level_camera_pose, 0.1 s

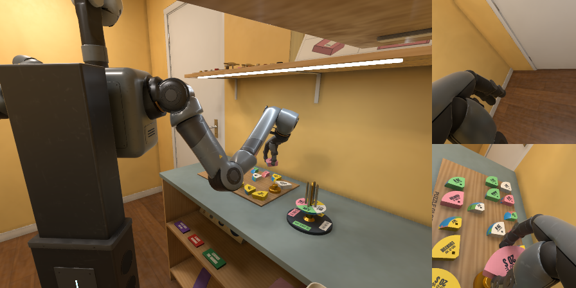R 247 322 915, 0 100 -8, -14 8 99, 72, tips 16 32 124, 27 87 124, 6 153 101, -16 87 121. L -762 87 1047, 1 100 -1, -6 0 -100, 96, tips 17 13 122, 29 -106 123, 6 -107 125, -18 -107 121. Base. Camera 495, 0 25 97, 100 1 0
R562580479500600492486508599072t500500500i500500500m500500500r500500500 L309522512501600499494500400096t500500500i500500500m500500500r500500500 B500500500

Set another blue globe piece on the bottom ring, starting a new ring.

R567576463498600492497508600057t501508498i499494500r500499500 L309522512501600500494500400096
